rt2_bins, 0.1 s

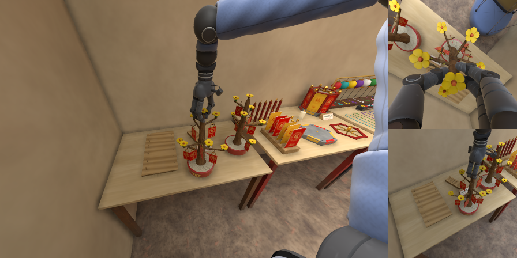R 657 -180 394, 0 0 -100, -54 84 0, 13, tips 0 -19 176, 15 16 177, -15 18 178. Base. Head -12 37. Camera 140 -23 726, 78 -16 -60, -21 -98 0

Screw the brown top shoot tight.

0 128 128 128 128 128 108 255 128 128 128 128 128 128 128 128 128 128 128 128 128 128
